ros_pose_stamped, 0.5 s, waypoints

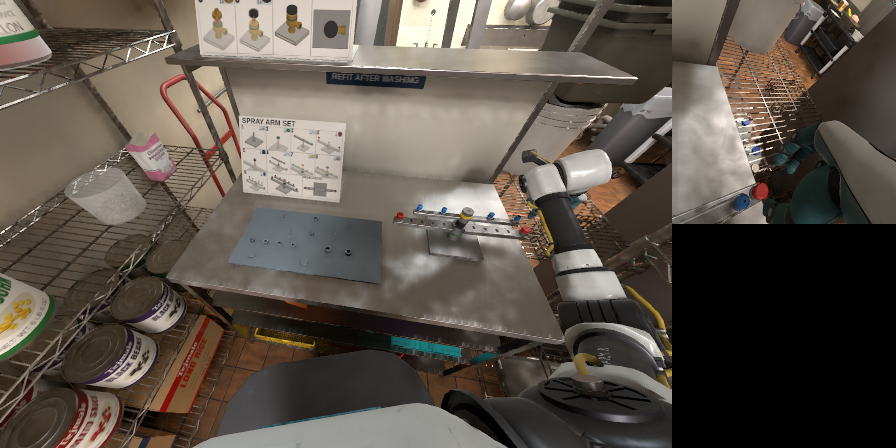R 450 -659 1052, 1 -1 -100, 42 -91 2, 37, tips 15 20 125, 24 73 125, 6 73 126, -10 40 66, -21 39 60. Base. Camera 71 -17 1525, 65 -8 -76, -13 -99 0
pose: {position: {x: 0.4498, y: -0.6589, z: 1.0521}, orientation: {x: 0.977, y: 0.214, z: 0.006, w: 0.007}}
gripper: {position: 0.0375}
thumb: {thumb_x: 0.0153, thumb_y: 0.0204, thumb_z: 0.1246}
index: {index_x: 0.0242, index_y: 0.0732, index_z: 0.1254}
middle: {middle_x: 0.0059, middle_y: 0.0726, middle_z: 0.1257}
ring: {ring_x: -0.0100, ring_y: 0.0401, ring_z: 0.0660}
little: {little_x: -0.0214, little_y: 0.0389, little_z: 0.0596}
base: {forward: 0.0000, left: 0.0000, turn_left: 0.000}

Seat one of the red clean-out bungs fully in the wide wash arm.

pose: {position: {x: 0.4462, y: -0.6744, z: 1.0225}, orientation: {x: 0.930, y: 0.368, z: 0.002, w: 0.002}}
gripper: {position: 0.0376}
thumb: {thumb_x: 0.0154, thumb_y: 0.0203, thumb_z: 0.1246}
index: {index_x: 0.0242, index_y: 0.0733, index_z: 0.1254}
middle: {middle_x: 0.0059, middle_y: 0.0728, middle_z: 0.1257}
ring: {ring_x: -0.0100, ring_y: 0.0401, ring_z: 0.0657}
little: {little_x: -0.0208, little_y: 0.0390, little_z: 0.0590}
base: {forward: -0.0001, left: 0.0000, turn_left: 0.000}
